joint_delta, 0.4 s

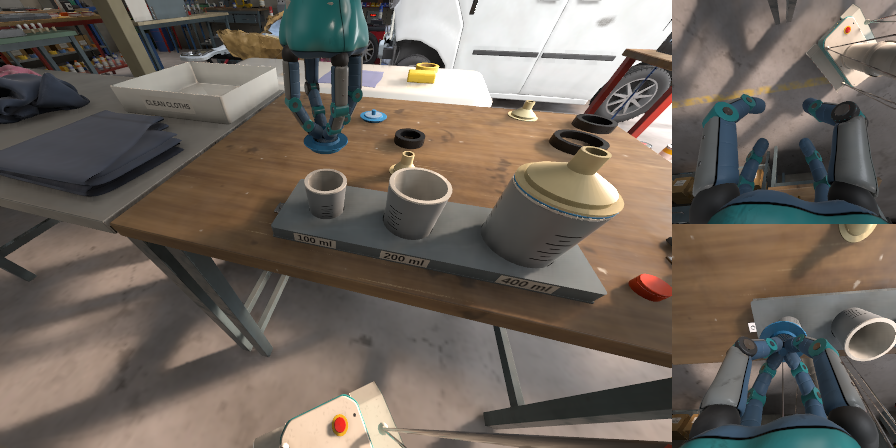R joints 82 43 -79 106 -93 82 74, 418 -118 132, 1 1 -100, -100 -8 -1, 7, tips 0 -11 122, 10 0 122, 0 9 122, -10 0 122. L joints 78 96 -74 126 -78 82 -44, 350 381 218, 0 0 -100, 0 -100 0, 58, tips 0 35 123, 35 0 123, 0 -36 123, -36 0 123. Torso joints 505. Base. Head -21 46. Camera 151 -29 249, 65 -25 -72, -36 -93 0

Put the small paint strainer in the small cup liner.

R480475481532468488555493t500508495i488500493m500488493r512500493 L500500500500500500500501t500500500i500500500m500500500r500500500
